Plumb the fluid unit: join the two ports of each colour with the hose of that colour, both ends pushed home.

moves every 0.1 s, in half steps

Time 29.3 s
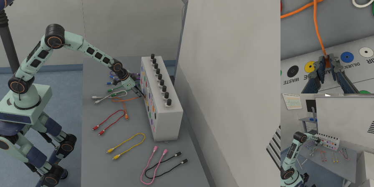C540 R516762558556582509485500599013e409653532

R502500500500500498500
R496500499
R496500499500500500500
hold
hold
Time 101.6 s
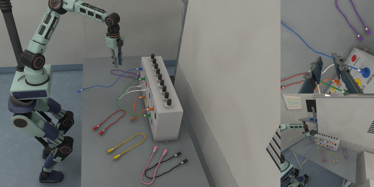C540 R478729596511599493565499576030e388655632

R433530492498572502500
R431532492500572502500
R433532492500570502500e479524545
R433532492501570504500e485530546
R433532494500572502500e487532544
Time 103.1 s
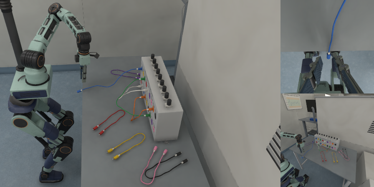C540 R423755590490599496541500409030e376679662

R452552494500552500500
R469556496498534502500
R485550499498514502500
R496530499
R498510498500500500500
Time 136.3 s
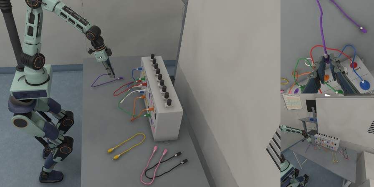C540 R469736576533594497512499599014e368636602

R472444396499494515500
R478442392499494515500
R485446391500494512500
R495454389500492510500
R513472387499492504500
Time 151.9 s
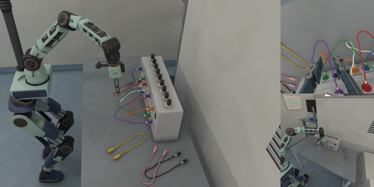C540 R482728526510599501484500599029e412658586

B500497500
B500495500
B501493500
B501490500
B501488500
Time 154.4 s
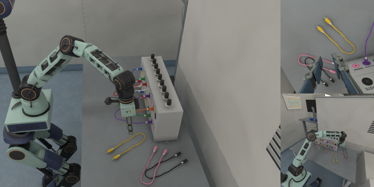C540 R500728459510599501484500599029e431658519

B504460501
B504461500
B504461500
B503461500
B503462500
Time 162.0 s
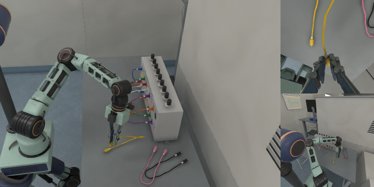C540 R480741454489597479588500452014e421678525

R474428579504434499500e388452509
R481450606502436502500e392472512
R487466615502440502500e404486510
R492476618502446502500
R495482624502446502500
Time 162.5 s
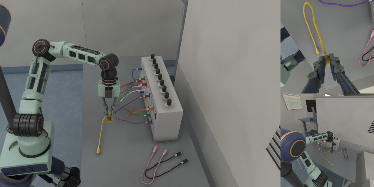C540 R475728481502598479600500508014e393670527

R495486624500448500500
R495486624502448500500
R494486626502448502500e458496496
R495486622502450502500e471498498
R497488623502448500500e476496495
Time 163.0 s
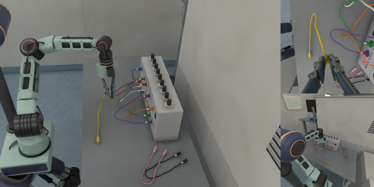C540 R474724515511598481584501554014e379670527

R499488623502448500500e487494495
R505492622502448500500e500498498
R514498624502446498500e513502501
R523506620502444498500e524506505
R535514617501444496500e537512511
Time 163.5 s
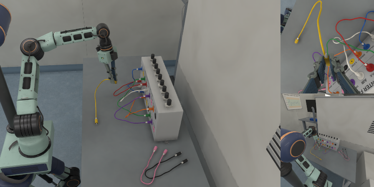C540 R476722548520597488547501588013e381670528

R548526613501444494500e546518515
R558536602501446494500e555524517
R567542596503446493500e563530518
R576544588504450491500
R579540573504460491500
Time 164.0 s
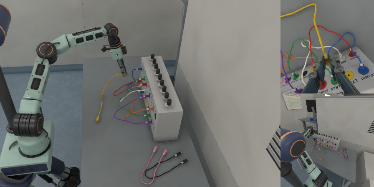C540 R489731574527596498502501600013e397678532

R577530553503472495500
R570520532504484497500
R561512516
R536506505
R514504499
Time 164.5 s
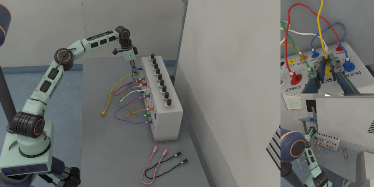C540 R506737585530595505484500599013e415685531

hold
R502498500
hold
hold
R506500499
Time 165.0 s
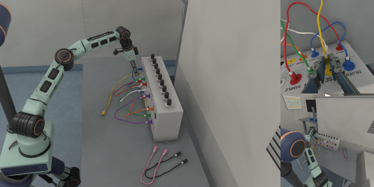C540 R507737585530595505485500599013e415685531

R512498498
R518498500
R521498502
R523500503
R523500503500498498500
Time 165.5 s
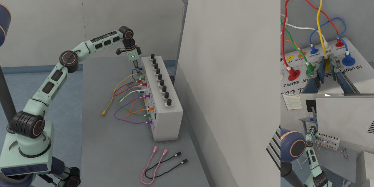C540 R511737585530595505485500599014e422687530

R525500503501498496500
R534500505503500493500
R540500506502500491500
R546500507503500487500
R540498506
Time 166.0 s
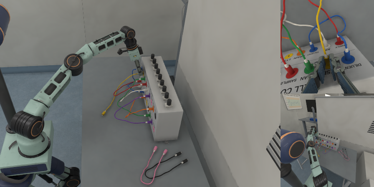C540 R513737586530595504484501599014e427690528

hold
R521500504503500493500
R506500501502500498500
R498502498502500500500
R491502498
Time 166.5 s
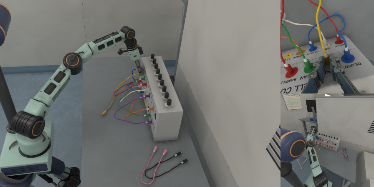C540 R514736586531595505484500599013e425688529

R491502496500500500500e488500509
R491502498498500502500e499508506
hold
hold
R494502499498500502516
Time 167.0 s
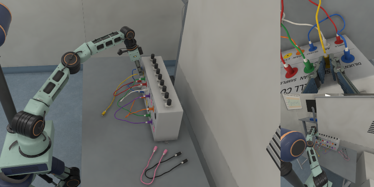C540 R514737586531595506484500599013e423688530

R496500501
R498500500
R498496498
R478476494500504502500
R456452485500510502500
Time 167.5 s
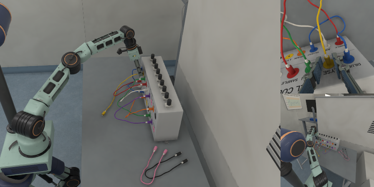C540 R512735585530595505485500599030e423687529

R441446461499532504500
R434458438498554509500
R438482429498566511500
R446500428500572508500e447490511
R449514431498574502500e442504516
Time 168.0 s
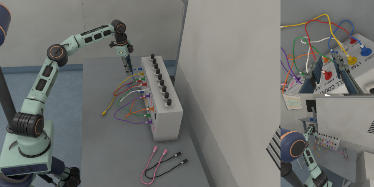C540 R496726570523597493532499595030e406679531

R448526435495574497500e441514521
R448536439491574494500e446526524
R449544443488576492500e452538526
R450548447486574491500e465548528
R448552447482572492500e475556528
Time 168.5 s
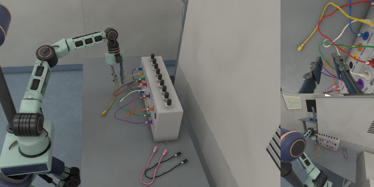C540 R482736554517594472585500552030e391686537

R449554449480572494500e491556524
R449554451479572496500
R449554451477572499500e515532511
R451554453478568503500e525506501
R455560458482562504500e530492496
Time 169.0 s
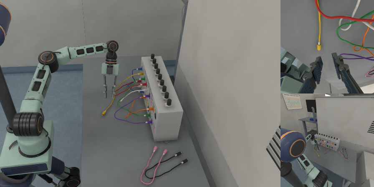C540 R468751541493586450599500488030e392696541

R462566465487552505500e527492494
R475564479491532504500e518504498
R490556492496514501500
R496532499
R500510500
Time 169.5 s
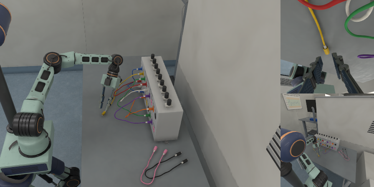C540 R462765535478582447592500462030e396697541

hold
hold
hold
R502512500
R502524498498498500500
R502530498
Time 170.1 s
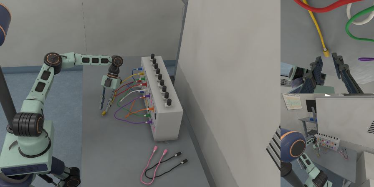C540 R462767535478582447593500462030e396699541

R500532500
R500526500
R500518500
hold
hold
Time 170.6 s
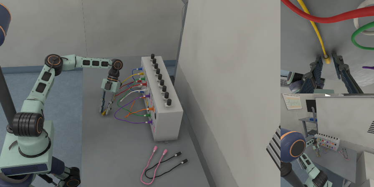C540 R462773535479582446593500463030e396701542

R500504500500500500490
R500504500502500500490
R500504500502500500490
R500504500500500500488
hold
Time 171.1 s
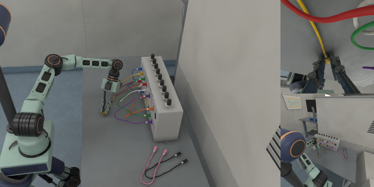C540 R462773535479582447593500463015e396701542

hold
hold
hold
hold
hold
R502472500502496500500
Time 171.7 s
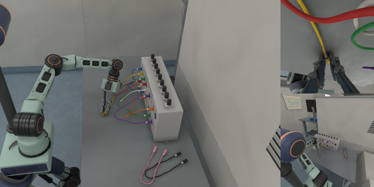C540 R462773535479582446593500463014e396701542

R506442501504490499500
R519430502512472498500e475456489
R532442506518452496500
R539460508520440496500
R540474508522436497500
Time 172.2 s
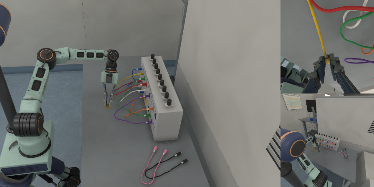C540 R468759536497588453600501495014e389689538

R540484508523436501500
R541486510521436504500
R543488509515434505500
R543490509511432504500e502454471
R542492507504432501500e503462475
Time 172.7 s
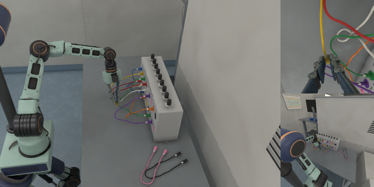C540 R480755538516595473584501554014e386673530

R542494507500432498500e505466476
R545498509497434495500e502472479
R545500509494432489500
R542502507492434483500
R542504507493436477500
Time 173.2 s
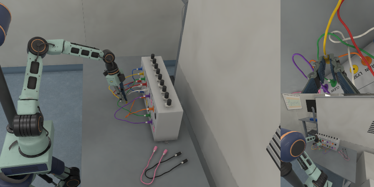C540 R492755541536592486536500593014e387665524

R545508509495436475500
R547510511497438476500
R555516511500450480500
R564522511501464485500
R559526510500480492500
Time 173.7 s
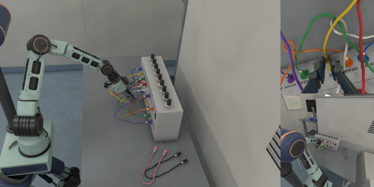C540 R506759543555583506488501599014e395657516

R546522507
R525512503502498500500
hold
R500500500
hold
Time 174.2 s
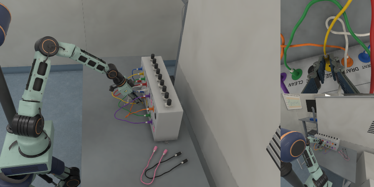C540 R513762544556582509484500599014e402658515

hold
hold
hold
R506498501
R513496501
R519498502
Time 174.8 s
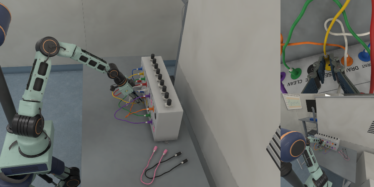C540 R514762545556582509484500599014e403659516

R523500503
R525500503
R523498503502500498500
R527498504501500496500
R534498505502500491500
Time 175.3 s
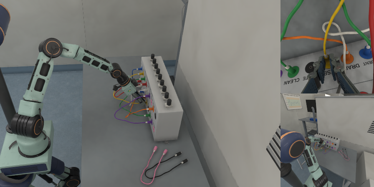C540 R518762545556583508484501599014e406661517

R542496507
R549496508504500489500
R551494508
R540494506
R527494504502500491500
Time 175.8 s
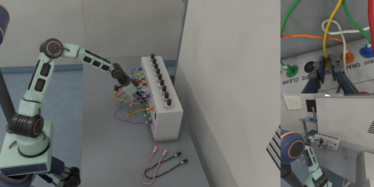C540 R519762546556582508484501599014e407662517

R513496501501500496500
R504496501502498498500
R498496498502498500500
R496496499
hold
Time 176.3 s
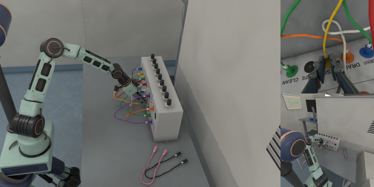C540 R519762545556582509484500599014e407660516

hold
R498498500500500500515
R498500500
hold
R498498500
R481476498e475490497
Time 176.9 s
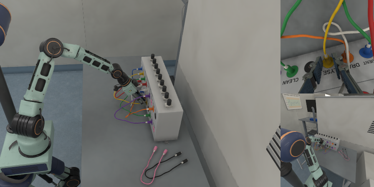C540 R519762546556582509484500599029e407660516

R462448494499498504500
R445424493497494513500
R440410488495490524500
R439404482491482535500
R442406469490476539500
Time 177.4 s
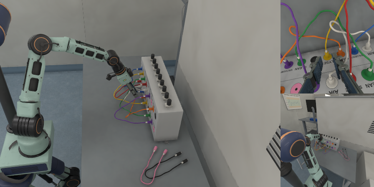C540 R505742543542590510475501597029e399649505

R459422441489472535500
R475442411491470526500e522472440
R496466391493472518500
R506484384496474509500
R514492383497476505500
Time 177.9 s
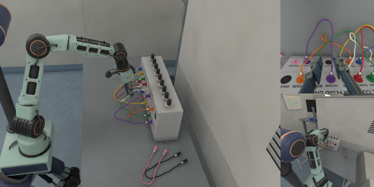C540 R499728519520597511451500587029e403641487

R518498382498476502500
R519500384498476500500
R519500386498478500500e516496468
R523504385498476500500e525502481
R530512390498474500500e538506488
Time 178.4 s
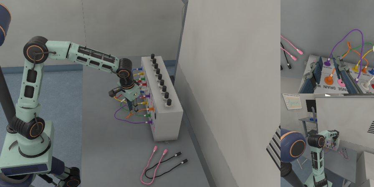C540 R504728487515598514433500574029e408639476

R541524395498472500500e557516498
R552538407498470500500e577528504
R566556435498470500500e594544511
R574570464496472501500
R580582490496474501500
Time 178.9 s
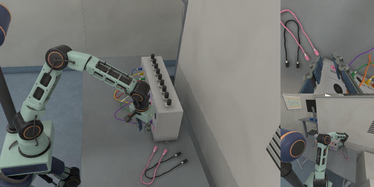C540 R520740467510598517416499554029e431648477

R577586506498478498500
R562582512498484498500
R543576511498488498500
R526566507
R511552504499498496500e519522510
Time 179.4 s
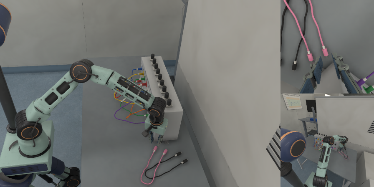C540 R534762468506598516409499541029e450663478

R503528504
hold
hold
R500498500500500500500
hold
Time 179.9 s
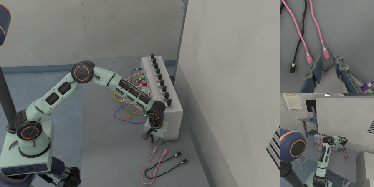C540 R534765468507598516409500541029e450665479

R502502500
R501512496500498500500
R502522491498496502500
R500530492
R500534498500500500500
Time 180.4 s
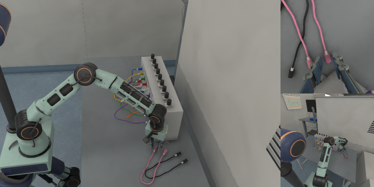C540 R535771467506599516408499539029e453667479

R500526500
R500516500
R500508500
hold
R500502500500500500479
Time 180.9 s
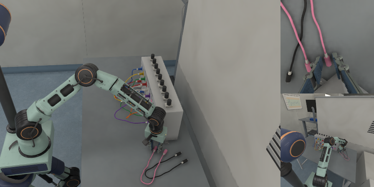C540 R535774467507599516408500539029e453668479

hold
hold
hold
hold
hold
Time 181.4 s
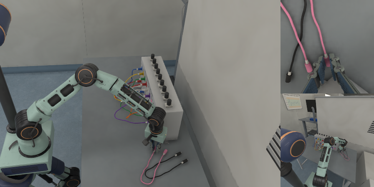C540 R535774467507599516408500539014e454668479

hold
hold
R496468499
R487436497500502500500
R461418490500508500500
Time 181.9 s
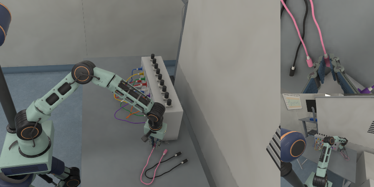C540 R533765466507598516409500540014e450664478

R437422482500514500500e431436502
R415428475500520500500e416432501
R402440471500522502500
R400448472501522504500
R398448470499524504500
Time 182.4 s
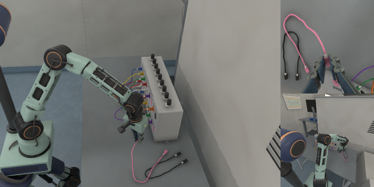C540 R509748459511598515418501557014e427646475

R399446474498526502500
R400442482498526502500
R408438499501528504500
R418438517501530504500
R447440548500532502500
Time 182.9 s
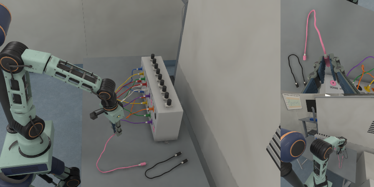C540 R484732459514598512436500577014e394634453

R480444580500532502500
R511456602498530502500
R529470608498526502500
R541486610502526500500
R547500607502524500500
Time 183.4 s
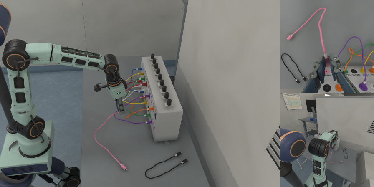C540 R490723487515599507459500591014e395634458

R552514602502524498500
R555530599502524498500
R558540592502524498500
R563546585502522498500
R565542566502516498500
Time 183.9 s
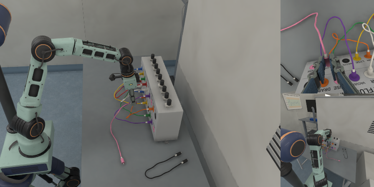C540 R504731510517599503478501597014e410641483

R566534550502512500500
R562522532502508500500
R555514517
R534504505
R515500501502500498500
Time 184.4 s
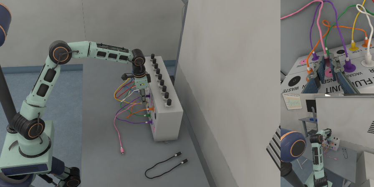C540 R518737518517599503484500599014e423651494

hold
hold
hold
R505498497
R511498496
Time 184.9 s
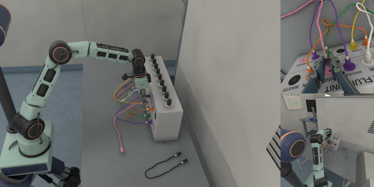C540 R519737518517598503484500599013e423651494

R518500498
R519500502
R519500504
R521500504500500498500
R527498503501500494500
